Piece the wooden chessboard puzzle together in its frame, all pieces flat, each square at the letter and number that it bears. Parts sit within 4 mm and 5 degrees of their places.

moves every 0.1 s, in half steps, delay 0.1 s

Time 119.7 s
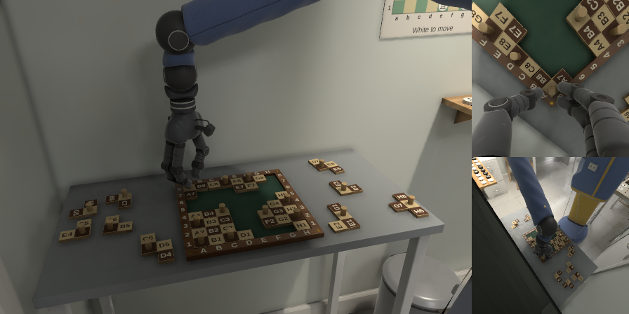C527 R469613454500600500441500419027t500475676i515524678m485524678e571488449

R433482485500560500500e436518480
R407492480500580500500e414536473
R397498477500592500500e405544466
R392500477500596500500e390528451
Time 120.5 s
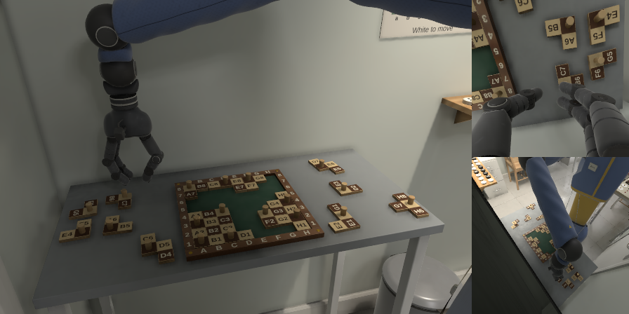C527 R434611447501600500401501515028t500474676i515525678m485524678e536494432

R481512496502518501500
R495508497
hold
hold
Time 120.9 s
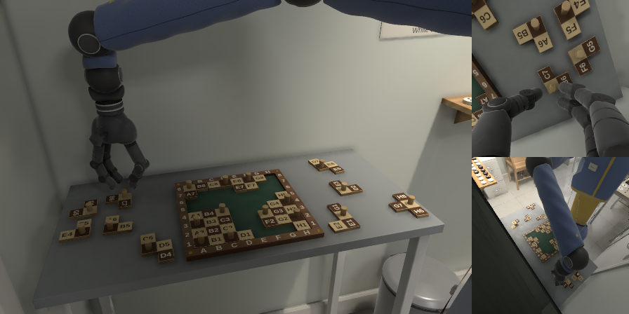C527 R430613447500600500404500528028t500474676i515525678m485524678e534497431

R499496497500500500500
hold
hold
hold
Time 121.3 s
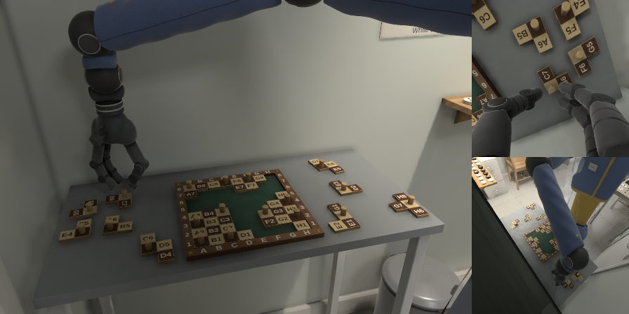C527 R430613446500600500404500528028t500474676i515525678m485524678e534497431

hold
R501498498
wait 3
R499506497t500504500i500495500m500495500
R501514496
R501522496t500504500i500495500m500495500
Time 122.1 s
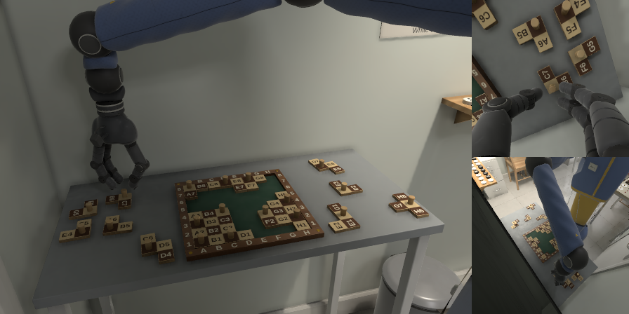C527 R430614447500600500404500528024t500476676i515523678m485522678e534498431

R499524497t500504500i500495500m500495500
R499520497t500504500i500495500m500495500
R499514497t500504500i500495500m500495500
Rt500504500i500495500m500495500
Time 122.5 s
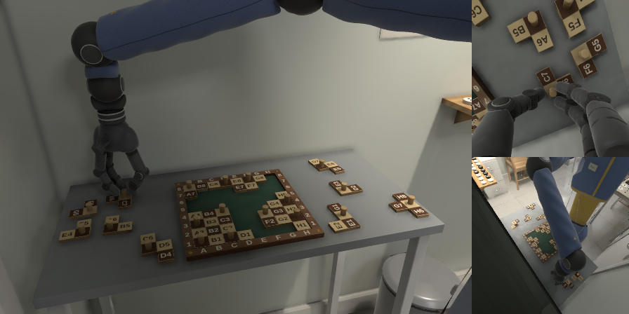C527 R430619446500600500404500528013t500481676i515517678m485516678e533501431

Rt500504500i500495500m500495500
Rt500504500i500495500m500495500
Rt500504500i500494500m500495500
Rt500499500i500498500m500498500
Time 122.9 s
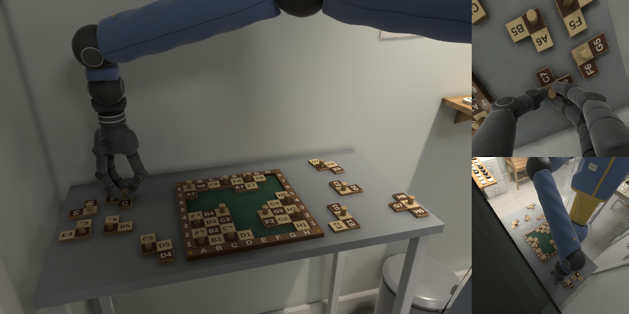C527 R430620446500600500404500528004t500485677i515512679m485511678e533501431

Rt500501499i500498499m500498499
hold
Rt500504499i500497499m500498499
R501496498
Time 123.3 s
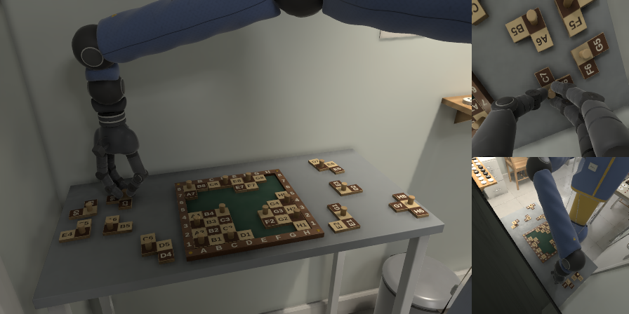C527 R430620446500600500404500528003t500485676i515510678m485510678e533501431

R501486498
R501472498
R504456498500496500500e499476497
R512450496500488500500e508454498
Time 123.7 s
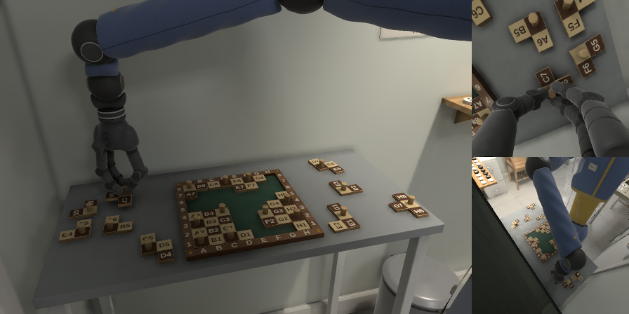C527 R430615447500600500404500527002t500486677i515510679m485510678e534498431

R540456498500464500500e533446513
R570470497500438500500e558448528
R598482502500414500500e582448539
R615492502500398500500e592444539
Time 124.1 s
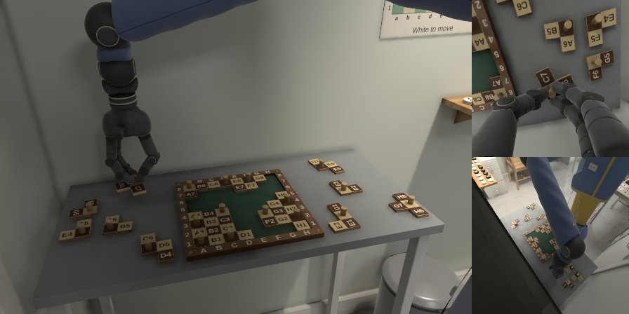C527 R443608447500600501401500488002t500486677i515510679m485510678e546485437

R623496502500390500500e597444535
R623498502501390498500e593446527
R616500500501394498500e586450520
R607502500499404497500
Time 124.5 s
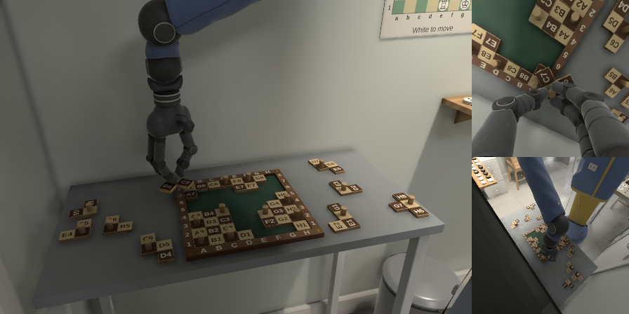C527 R465609448499600501432500427002t500486677i515510679m485510678e562475442

R578514500499430497500e556492517
R549524500498458499500e532516517
R523530499498480499500
R506522499
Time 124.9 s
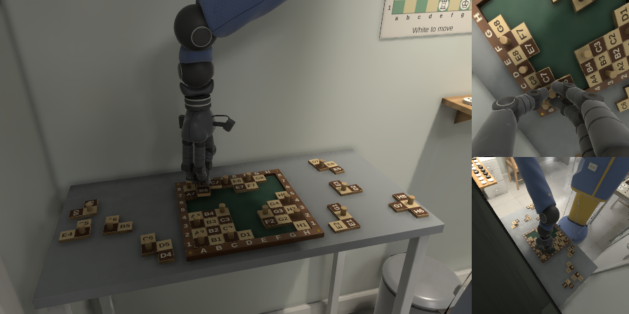C527 R480613449500600500471500404002t500486677i515510679m485510678e576472446

R498512496
hold
hold
hold
hold
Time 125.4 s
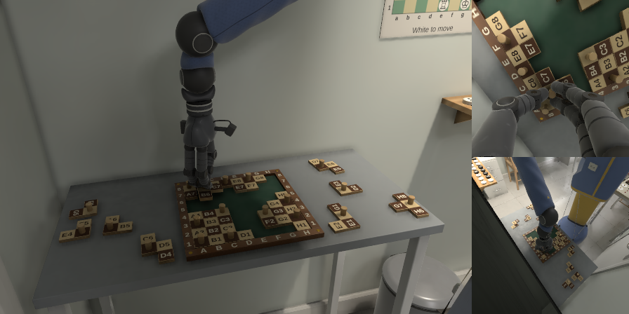C527 R480615449500600500471500404002t500486677i515510679m485510678e575473447

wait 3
R499498497500498500500
R498500496500496500500
R498502496
R499504497
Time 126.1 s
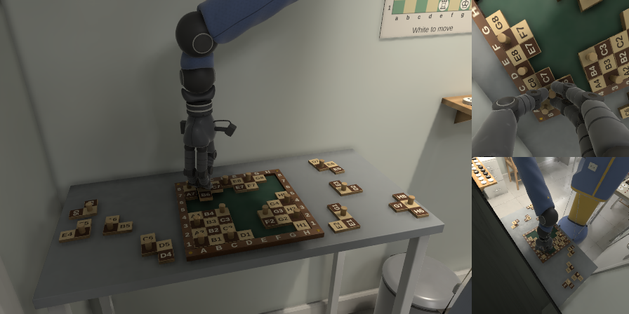C527 R480615448500600500473500404002t500486677i515510679m485510678e575473447

R499506497
R499508497
R498508499e497522505
R497504501e500526507
